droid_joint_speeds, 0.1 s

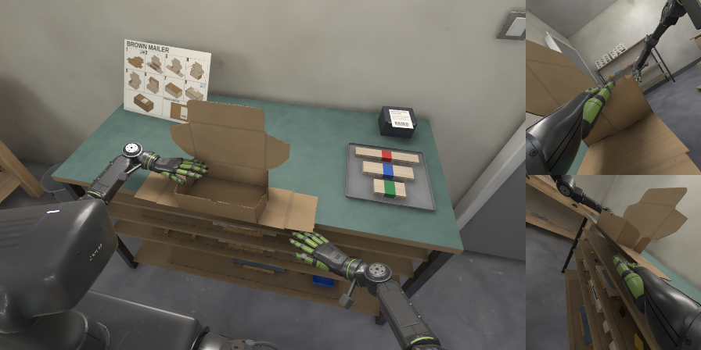R joints 37 82 -65 98 155 -40 -89, 402 -309 726, 11 41 -90, 53 74 40, 28, tips 57 104 74, 26 141 101, 4 153 102, -18 145 97, -40 123 85. L joints 57 27 -36 48 120 -91 -81, 547 134 816, -11 -63 -77, 0 77 -63, 30, tips 58 -103 75, 26 -142 99, 5 -153 101, -18 -145 98, -39 -122 86. Torso joints 278. Base. Camera -10 -272 1564, 66 17 -73, 23 -97 -2

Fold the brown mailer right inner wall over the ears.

[0.16, -0.07, 0.12, -0.06, -0.09, -0.08, 0.22, 0.71, -0.011, 0.001, -0.001, 0.000, 0.000, 0.000, 0.000, 0.000, 0.000, 0.000, 0.000, 0.000, 0.000, 0.000, 0.000, 0.00, 0.00, 0.00, 0.00, 0.00, 0.00, 0.00, 0.67, -0.016, -0.005, 0.003, 0.000, 0.000, 0.000, 0.000, 0.000, 0.000, 0.002, 0.013, 0.013, 0.000, 0.000, 0.000, 0.000, 0.000, 0.000, 0.00]
